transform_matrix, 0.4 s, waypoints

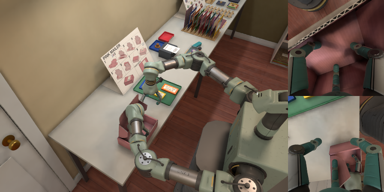R 561 -201 129, 1 5 -100, -60 80 4, 82, tips 0 -50 147, 44 25 147, -42 20 147. L 564 -12 17, 0 -1 -100, 11 99 -1, 85, tips 0 50 146, 45 -25 147, -43 -24 147. Base. Camera 270 568 1105, 26 -61 -75, -92 -39 0
right matrix: -0.800 -0.600 0.008 0.561 -0.599 0.799 0.053 -0.201 -0.039 0.037 -0.999 0.129; gripper: 0.082; thumb: 0.000 -0.050 0.147; index: 0.044 0.025 0.147; middle: -0.042 0.020 0.147
left matrix: -0.994 0.106 0.002 0.564 0.106 0.994 -0.014 -0.012 -0.003 -0.013 -1.000 0.017; gripper: 0.085; thumb: 0.000 0.050 0.146; index: 0.045 -0.025 0.147; middle: -0.043 -0.024 0.147
base: 0.000 0.000 0.000

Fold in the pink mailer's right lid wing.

right matrix: -0.931 -0.364 0.017 0.548 -0.358 0.923 0.142 -0.158 -0.067 0.126 -0.990 0.125; gripper: 0.087; middle: -0.045 0.030 0.146
left matrix: -0.994 0.107 -0.001 0.563 0.107 0.994 0.004 -0.012 0.002 0.004 -1.000 0.005; thumb: 0.000 0.050 0.147; index: 0.039 -0.027 0.148; middle: -0.045 -0.029 0.148
